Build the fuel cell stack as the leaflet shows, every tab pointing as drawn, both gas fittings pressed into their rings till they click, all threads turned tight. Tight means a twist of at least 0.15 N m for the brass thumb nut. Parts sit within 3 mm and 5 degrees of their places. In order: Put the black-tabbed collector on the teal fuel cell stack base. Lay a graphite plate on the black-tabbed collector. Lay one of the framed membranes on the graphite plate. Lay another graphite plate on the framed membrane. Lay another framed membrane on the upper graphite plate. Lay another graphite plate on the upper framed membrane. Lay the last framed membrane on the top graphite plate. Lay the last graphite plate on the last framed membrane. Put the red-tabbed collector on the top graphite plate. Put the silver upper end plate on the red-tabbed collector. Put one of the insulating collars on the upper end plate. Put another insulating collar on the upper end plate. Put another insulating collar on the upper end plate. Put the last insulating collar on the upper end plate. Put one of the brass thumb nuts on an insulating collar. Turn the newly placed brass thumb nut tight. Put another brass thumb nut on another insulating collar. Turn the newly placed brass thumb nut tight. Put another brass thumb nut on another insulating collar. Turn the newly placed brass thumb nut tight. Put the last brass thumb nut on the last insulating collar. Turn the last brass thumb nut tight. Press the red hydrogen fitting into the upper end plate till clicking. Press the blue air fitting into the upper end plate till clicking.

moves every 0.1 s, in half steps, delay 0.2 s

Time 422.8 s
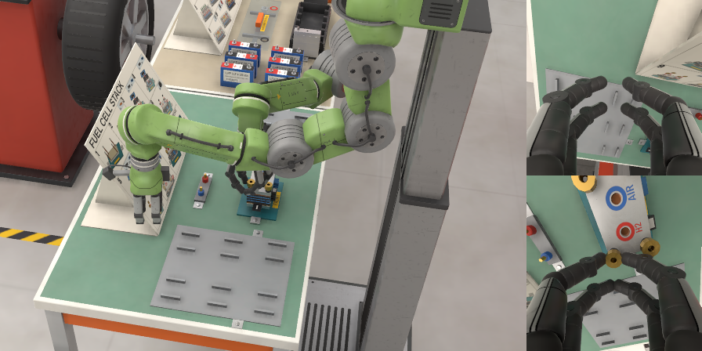C543 R504800566500600500572500431014t518485647i518515646m482505643r482494643e557755619 L450791531501600500496500600017t518517647i518484647m482484647r482516647e525744535

R496500517500618500500t500513495i500484494m500493497r500507497
R500500518500618500500t500512495m500494497r500506497
R502500518500616500500i500485494
R506500517500616500500m500495497
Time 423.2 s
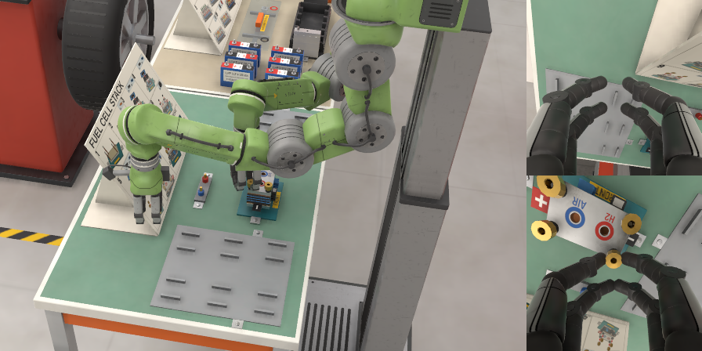C543 R502800569500600500497500400014t518485647i518515646m482506643r482494644e557758620 L450791531501600500496500600017t518517647i518484647m482484647r482516647e525744535

R510500517500618500500t500512496
R514500514502616500500
R516500512502612500500
R515500508500594500500
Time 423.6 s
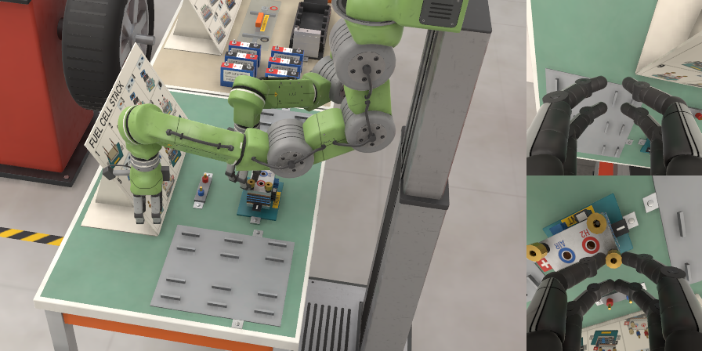C543 R504800572500600500432500427014t518485647i518515646m482506643r482494643e559761622 L450791531501600500496500600017t518517647i518484647m482484647r482516647e525744535

R513500506500566500500t500509496i500489496m500496498r500504498
R505500503500516500500t500503499i500496499m500498500r500501500
R498500498500466500500t500499500i500499500m500501500r500499500
R491500495500422500500t500498500i500501500m500501500r500499500
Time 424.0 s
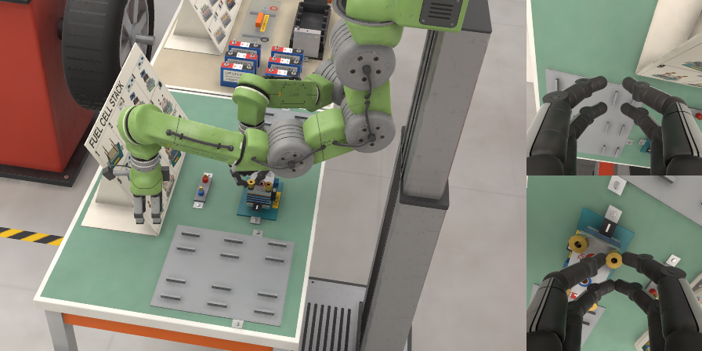C543 R506800574500600500403500476015t518485647i518516646m482506643r482494643e560762623 L450791531501600500496500600017t518517647i518484647m482484647r482516647e525744535

R489500491500396500500t500498500i500501500m500502500r500498500
R488500489500386502500t500498500i500502500m500502500r500498500
R492498487500384502500t500497500i500503500m500503500r500497500
R496498484500384500500i500502500
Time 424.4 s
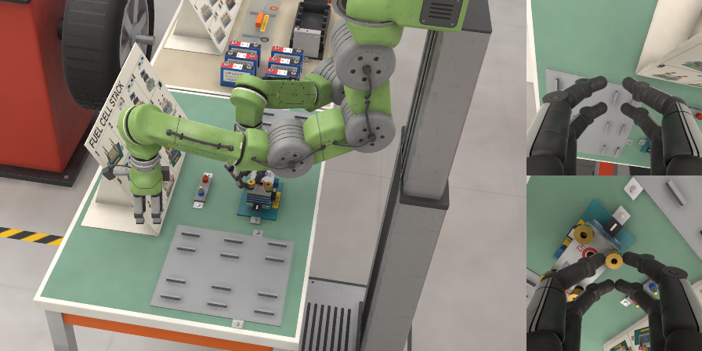C543 R504801572500600500431500428019t518482647i518518647m482508644r482492644e558760621 L450791531501600500496500600017t518517647i518484647m482484647r482516647e525744535

R498498484500382500500i500500499m500505501r500494501
R502498484498382500500m500507502r500493502
R506498485498384500500t500501499i500499500m500507502r500493502
R510500484498384500500i500501501m500505502r500495502
